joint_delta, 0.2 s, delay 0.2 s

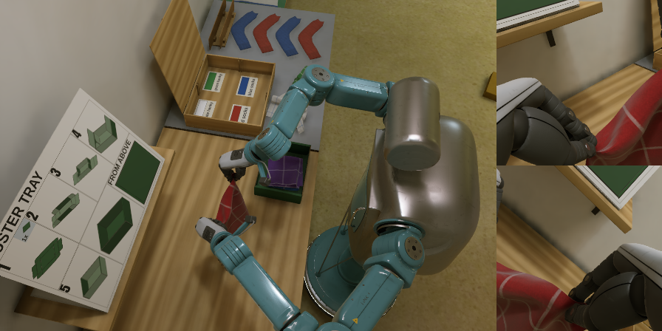R joints 115 -7 -83 72 67 -93 78, 537 109 311, 0 1 -100, 100 0 0, 0, tips 14 44 123, 22 50 126, 2 48 126. L joints 126 66 -113 104 105 -43 35, 548 242 261, -7 -48 -87, -99 14 0, 0, tips 15 -42 123, 22 -48 125, 6 -43 123. Torso joints 254. Base. Camera 360 612 1256, 13 -50 -85, -97 -25 0

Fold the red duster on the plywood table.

R545479470447548516471500t505526487i496479490m503490494 L427504528472614567428501t503475487i497519491m499506496
